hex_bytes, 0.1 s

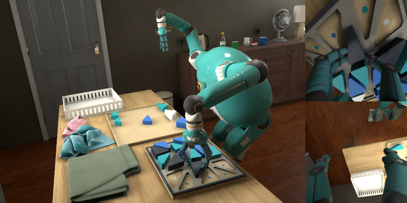R 54 267 1913, 0 100 0, 16 0 -99, 126, tips 0 -75 146, 12 74 147, -12 74 147. L 116 563 871, 0 100 0, -93 0 36, 36, tips 0 27 145, 12 -26 147, -12 -26 147. Base. Camera 1361, -3 33 94, 100 9 0

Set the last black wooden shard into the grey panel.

8008008008008008000008008008008008008008008008007FF8007FA800800800D3280086481D8007AA8178007AA817800800800
